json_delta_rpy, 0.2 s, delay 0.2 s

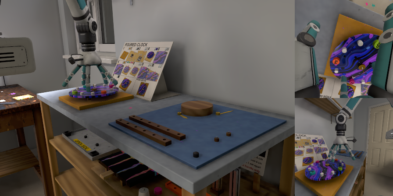R 485 306 95, 0 1 -100, 58 81 0, 158, tips 0 -90 146, 111 -36 131, 52 73 147, -52 72 147, -109 -35 133. Base. Camera 19 -708 295, 59 77 -24, 79 -61 -4

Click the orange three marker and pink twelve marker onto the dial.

{"arm": {"position": {"x": 10.6, "y": 7.7, "z": -1.4}, "rotation": {"roll": 0.0, "pitch": 0.0, "yaw": 1.2}, "grip": 0.92, "thumb": {"thumb_x": 0.0, "thumb_y": 9.0, "thumb_z": 0.1}, "middle": {"middle_x": -3.7, "middle_y": -5.9, "middle_z": 0.1}, "ring": {"ring_x": 3.8, "ring_y": -6.0, "ring_z": -0.4}}}
